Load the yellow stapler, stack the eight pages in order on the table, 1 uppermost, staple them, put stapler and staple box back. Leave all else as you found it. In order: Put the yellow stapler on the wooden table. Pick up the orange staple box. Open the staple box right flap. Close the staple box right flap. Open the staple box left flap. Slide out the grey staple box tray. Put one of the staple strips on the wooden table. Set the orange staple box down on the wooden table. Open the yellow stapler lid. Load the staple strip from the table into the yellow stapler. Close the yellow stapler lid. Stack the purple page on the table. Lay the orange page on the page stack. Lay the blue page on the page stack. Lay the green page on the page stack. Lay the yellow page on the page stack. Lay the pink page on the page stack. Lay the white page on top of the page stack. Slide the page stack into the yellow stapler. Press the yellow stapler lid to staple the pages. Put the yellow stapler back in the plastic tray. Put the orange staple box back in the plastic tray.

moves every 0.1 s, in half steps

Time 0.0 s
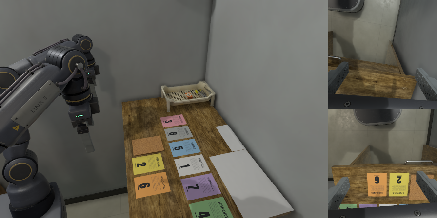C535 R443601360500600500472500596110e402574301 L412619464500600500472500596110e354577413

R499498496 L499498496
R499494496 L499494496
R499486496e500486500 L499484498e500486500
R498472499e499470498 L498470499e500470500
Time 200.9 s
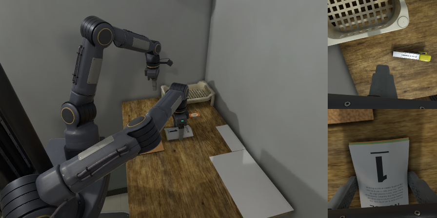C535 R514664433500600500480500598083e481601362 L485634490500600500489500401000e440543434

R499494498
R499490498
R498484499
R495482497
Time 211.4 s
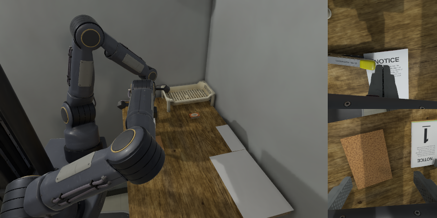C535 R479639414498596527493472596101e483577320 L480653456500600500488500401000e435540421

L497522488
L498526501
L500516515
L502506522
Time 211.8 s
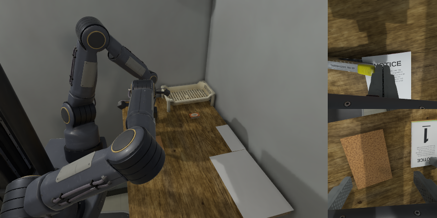C535 R479639414497596527493472596101e483577320 L480658457500600500488500401000e439541421

L503498528
L503498532
L501498535
L502498537
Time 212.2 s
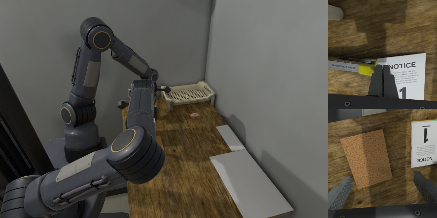C535 R479639414498596527493472596101e483577320 L481657464500600500488500401000e442542425

L503498532
L503498528
L501498520
L499496511
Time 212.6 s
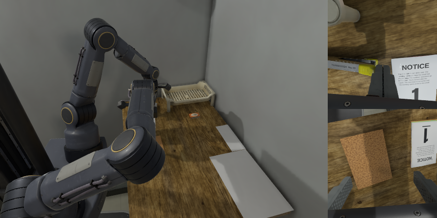C535 R479639414498596527493472596101e483577320 L482657470500600500488500401000e444544428

L497478497
L497462488
L497470488
L496488495
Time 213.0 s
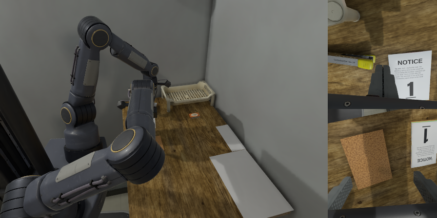C535 R479639414498596527493472596101e483577320 L481652468500600500488500401000e440542427

hold
hold
L492498510498500484540
L486496525496500464540
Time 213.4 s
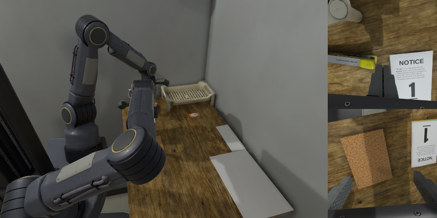C535 R479639414497596527493472596101e483577320 L481652469504600499488500401000e437541429

L477494537492500448540
L476492542490500441540
L477490539493500444540
L478488535496498454540
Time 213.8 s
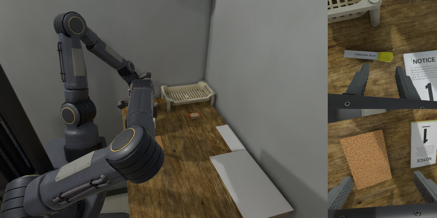C535 R479639414498596527492472596101e483577320 L476651479547588493488499401050e411540448

L481490528495500460540
L484490525496500462540
L486490526498500463539
L491490519500500475500
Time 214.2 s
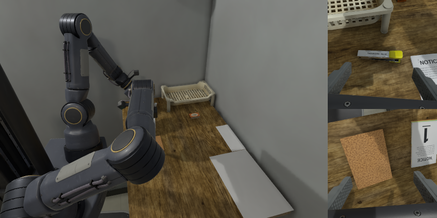C535 R479639414497596527493472596101e483577320 L473649484567574491488499401100e415541450

hold
hold
hold
L512514497
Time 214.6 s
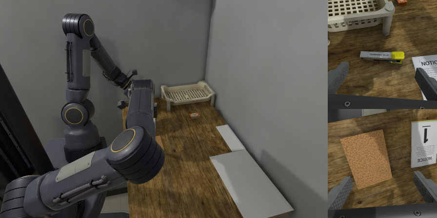C535 R479639414498596527493472596101e483577320 L473649485570571491488500401110e418541450

L524530498502502499500
L530536496
L526530495
L521526494
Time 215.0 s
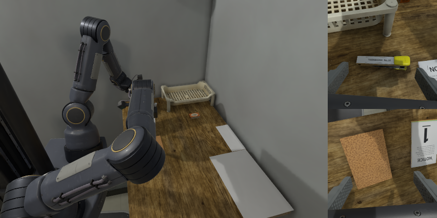C535 R479639414497596527493473596101e483577320 L479656485570571491487500401110e432545453

L519524495
L521524494
L517520495
L510510497
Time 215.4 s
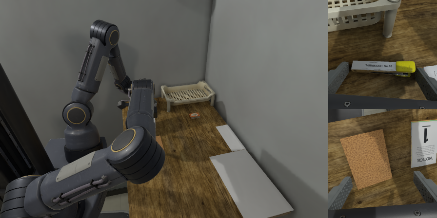C535 R479639414498596527493472596101e483577320 L483662484570571491487500401110e440549455

hold
hold
hold
L499498498500500500497
hold
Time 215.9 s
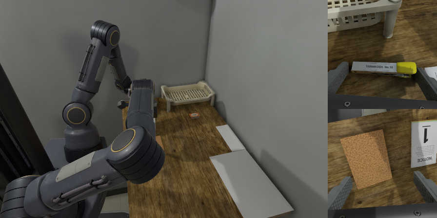C535 R479639414498596527493473596101e483577320 L484662485570571491487500401110e440550455

hold
L497498497
L497498497500500500497
hold
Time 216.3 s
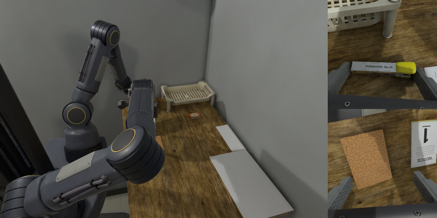C535 R479639414497596527493473596101e483577320 L484662484570571491487500401104e440550455

L498498499500500500497
hold
L498498499500500500497
hold
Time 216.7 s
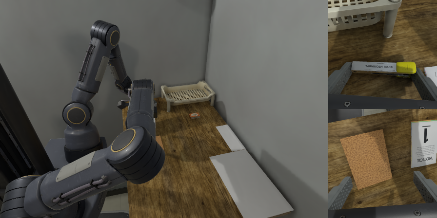C535 R479639414497596527493473596101e483577320 L484662484570571491487500401098e440550455

L499498498500500500497
hold
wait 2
L498476499
L499454498504502499500
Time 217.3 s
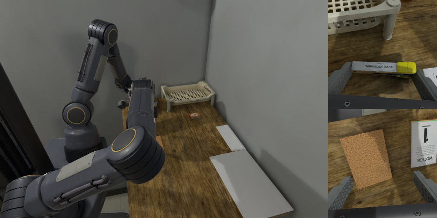C535 R479639414497596527493473596101e483577320 L484660484570571491487500401098e439549454

L505440496516514500500
L511434495529530500500
L517430495538540502500
L520424497542544503500
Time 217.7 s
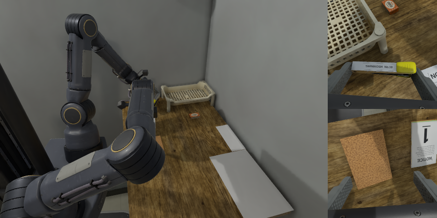C535 R479639414497596527493473596101e483577320 L487644484567574492464522409098e421541449

L522426496544544503500
L525430500546546502500
L532438504547546504500
L538448508547546504500
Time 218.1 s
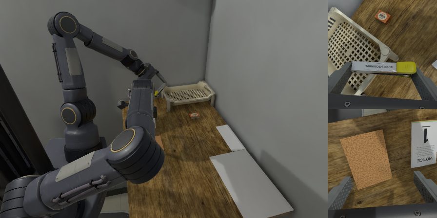C535 R479639414497596527493473596101e483577320 L494630485563578496437547438098e403540450

L546458510547546504500
L553468513546546502500
L560480517546546502500
L566488521546546502500
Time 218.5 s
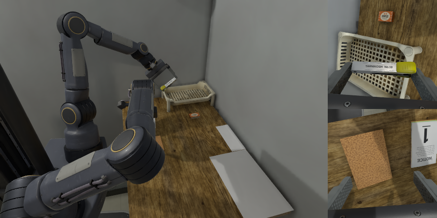C535 R479639414498596527493473596101e483577320 L506625489560580502422560483098e413540447

L569496525544544503500
L576500527546546502500
L578502529546546502500
L578502529548546501500
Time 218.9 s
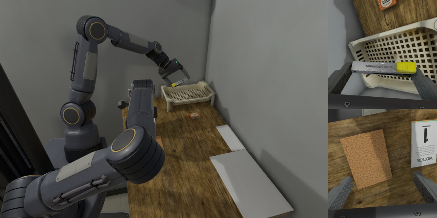C535 R479639414498596527493473596101e483577320 L523625495560580508422555530098e431543446

L574504528546546502500
L571508526546546502500
L565518526546546502500
L565530526548546501500
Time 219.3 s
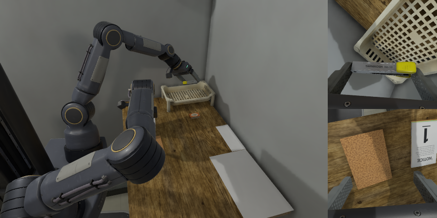C535 R479639414498596527493472596101e483577320 L539629501562577514440536571098e444549449

L561548527548546501500
L554562525546544502500
L546568523544542503500
L536562519538536502500
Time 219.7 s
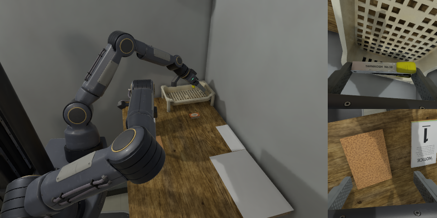C535 R479639414498596527493472596101e483577320 L551643507565574518466507594098e455560457

L524544512525524500500
L512528505512512499500
L506520500
L506518498
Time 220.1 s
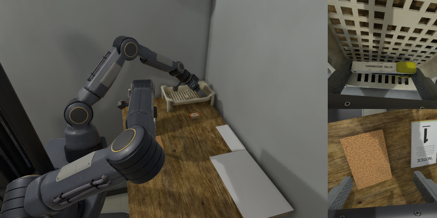C535 R479639414498596527493472596101e483577320 L554650509567572519475499597098e457566462

L506520498
L504518499
L502510499
hold
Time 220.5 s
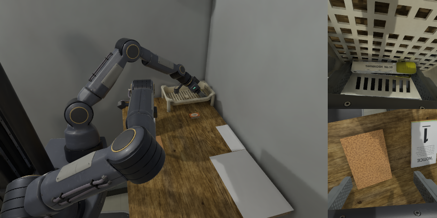C535 R479639414498596527493473596101e483577320 L555653509567572519474499597098e459568463

hold
hold
L497500497500500500512
hold
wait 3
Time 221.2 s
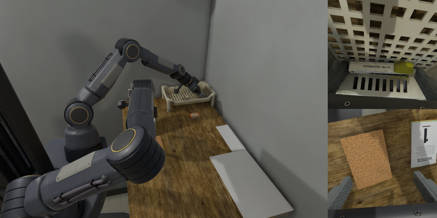C535 R479639414497596527493473596101e483577320 L555653509567572519474499597110e459568463

L498498499
L491490496
L479476493
L471462491
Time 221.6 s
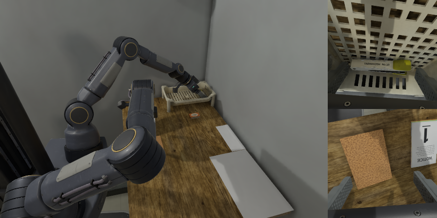C535 R479639414497596527493473596101e483577320 L553650508567572519474499597110e457566463

L466456490
L466454489
L465452487
L473464491
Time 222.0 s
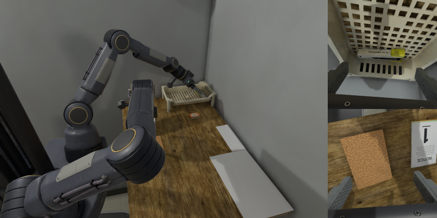C535 R479639414497596527493473596101e483577320 L546641506567572519474499597110e450558460

L486482495
hold
hold
hold
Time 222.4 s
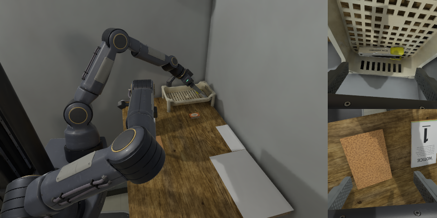C535 R479639414497596527493473596101e483577320 L545640506567572519474499597110e448557459

L488486480497502511460
L477474461494502522460
L473468437492502533460
L471474423491502542500e524484429
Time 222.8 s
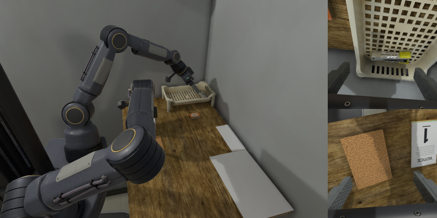C535 R479639414497596527493473596101e483577320 L541635496553584514476499597099e450553451

L478488411490502546460e537498432
L487506406490502546460
L493522405488504549471
L494532410488504549500
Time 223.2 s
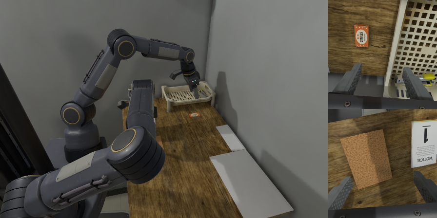C535 R479639414497596527493473596101e483577320 L538638477521598505479499598060e459555439

L496550424490502540500
L497562445493502527500
L496560464495502518500
L497546480497500511500
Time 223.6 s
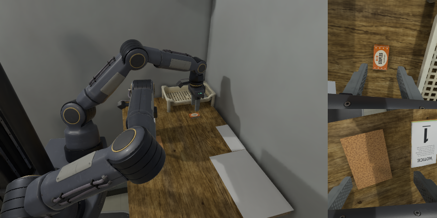C535 R479639414498596527493473596101e483577320 L538650466501600500480500598048e469564435

L497524490
hold
L498498499500500500500
hold
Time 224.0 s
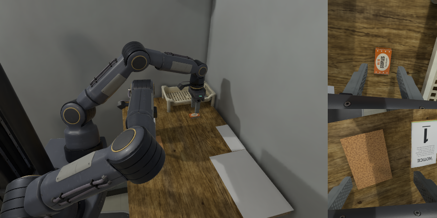C535 R479639414498596527493472596101e483577320 L538652466500600500480500598048e471566434

hold
hold
hold
L498496499
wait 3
L496516499500500500491
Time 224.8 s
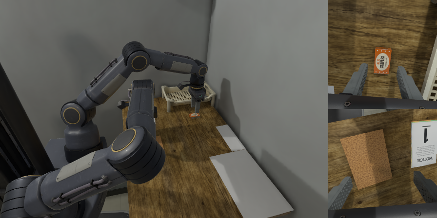C535 R479639414497596527493472596101e483577320 L538652466500600500480500598048e471566434

L496534499
L498538499
L498532499
L498528499
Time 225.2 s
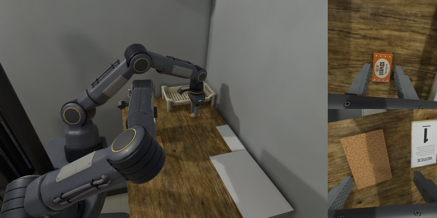C535 R479639414497596527493472596101e483577320 L538660466500600500480500598039e473569435

L498520499
L498510499
hold
hold
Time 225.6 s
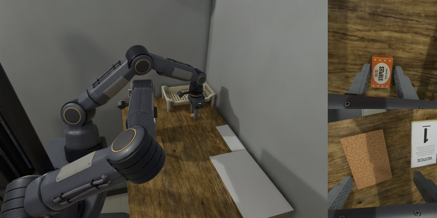C535 R479639414497596527493472596101e483577320 L538663466500600500480500598039e474570435

L499498496
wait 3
L499498498
hold
hold
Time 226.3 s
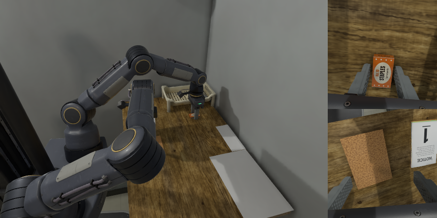C535 R479639414497596527493472596101e483577320 L538663466500600500480500598039e474570435

hold
L498498499500500500497
L498498499500500500496
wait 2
L498498499500500500497
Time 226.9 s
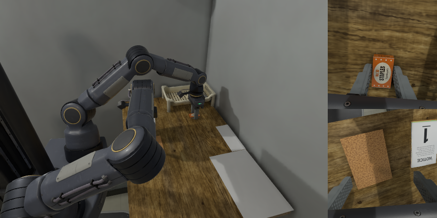C535 R479639414497596527493472596101e483577320 L538663466500600500480500598032e474570435

hold
L498498499500500500497
hold
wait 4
L497470497500494500500
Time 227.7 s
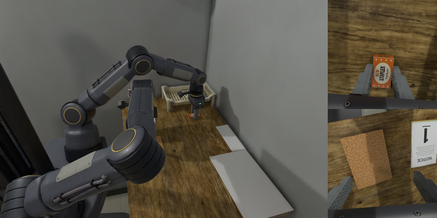C535 R479639414497596527493472596101e483577320 L538663466500600500480500598031e474570435

L498440499500490500500e489482489
L500412500502486499500
L499402504502482499500
L497408519500472500500
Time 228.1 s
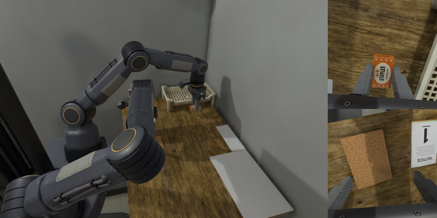C535 R479639414497596527493472596101e483577320 L538647466500600500470500595031e470565433

L493428535500462500500
L492452548500448500500
L494472553500438500500
L493486560500432500500
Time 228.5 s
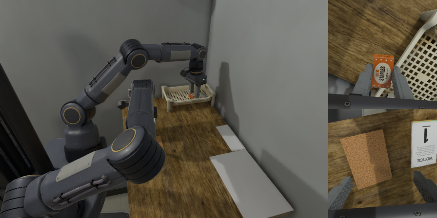C535 R479639414497596527493472596101e483577320 L537636475500600500442500582031e470565437

L493492566500432500500
L491494567500434500500
L492494569500434500500
L493496564502434499500
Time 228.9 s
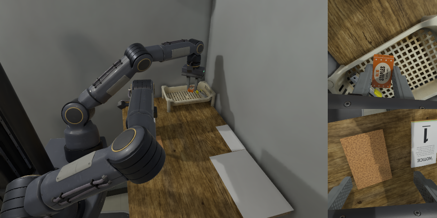C535 R479639414498596527493472596101e483577320 L536634491500600500407500537031e472572445

L493504560502436499500
L494518555502440499500
L494538547500448500500
L495558526499462498500
